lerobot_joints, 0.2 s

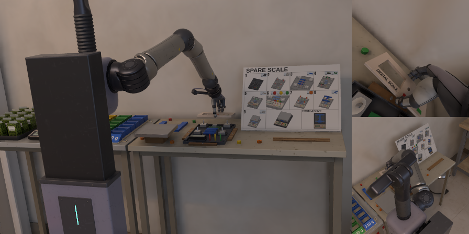R joints 119 25 -2 76 -9 -4 -7, 614 -331 58, 0 0 -100, 98 -18 0, 51, tips 13 7 105, 20 71 105, 5 71 105, -8 34 53. Torso joints 766. Base. Camera -1246 -755 550, 92 31 -25, 30 -95 -8
{"j1.pos": 118.6, "j2.pos": 24.5, "j3.pos": -1.8, "j4.pos": 75.9, "j5.pos": -8.6, "j6.pos": -4.1, "j7.pos": -7.2, "grip.pos": 64, "thumb_x.pos": 12.8, "thumb_y.pos": 7.2, "thumb_z.pos": 104.7, "index_x.pos": 19.8, "index_y.pos": 70.8, "index_z.pos": 105.5, "middle_x.pos": 5.2, "middle_y.pos": 71.3, "middle_z.pos": 104.8, "ring_x.pos": -8.3, "ring_y.pos": 34.0, "ring_z.pos": 52.6, "t1.pos": 766.3, "forward.pos": 0.0, "left.pos": 0.0, "turn_left.pos": 0.0}

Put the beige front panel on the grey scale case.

{"j1.pos": 132.5, "j2.pos": 29.9, "j3.pos": -7.9, "j4.pos": 97.5, "j5.pos": -12.9, "j6.pos": 5.1, "j7.pos": -11.6, "grip.pos": 45, "thumb_x.pos": 13.5, "thumb_y.pos": 24.9, "thumb_z.pos": 102.5, "index_x.pos": 18.8, "index_y.pos": 58.8, "index_z.pos": 104.3, "middle_x.pos": 5.1, "middle_y.pos": 62.5, "middle_z.pos": 103.8, "ring_x.pos": -8.3, "ring_y.pos": 34.1, "ring_z.pos": 51.2, "t1.pos": 766.2, "forward.pos": 0.0, "left.pos": -0.1, "turn_left.pos": 0.0}
